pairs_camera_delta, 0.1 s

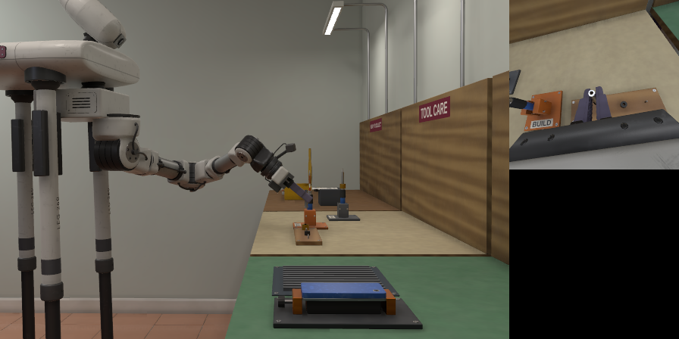R 154 83 1533, 77 64 2, 0 4 -100, 9. Camera 255, -1 -100 -4

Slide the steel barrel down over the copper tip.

position x=+2 y=-53 z=+17 rotation rx=-0.1 ry=+0.0 rz=+0.0 grip=-9
